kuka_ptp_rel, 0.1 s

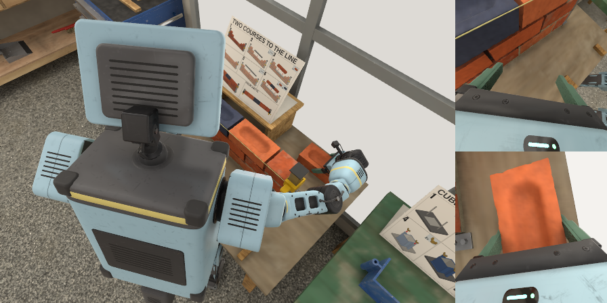R joints 50 48 -21 39 -92 74 -93, 498 -546 42, 29 46 -84, 84 -54 -1, 102. L joints 42 26 -34 116 -113 82 -34, 406 45 207, 5 -70 -71, -100 -7 0, 110. Torso joints 475. Base. Camera -221 -260 1191, 51 13 -85, 23 -97 0

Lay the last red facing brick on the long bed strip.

R: PTP_REL {A1 -1.55, A2 1.45, A3 2.47, A4 4.83, A5 -0.96, A6 1.81, A7 3.55}
R: GRIP(89.0)
L: PTP_REL {A1 -0.11, A2 0.03, A3 0.00, A4 -0.11, A5 0.04, A6 -0.08, A7 -0.13}
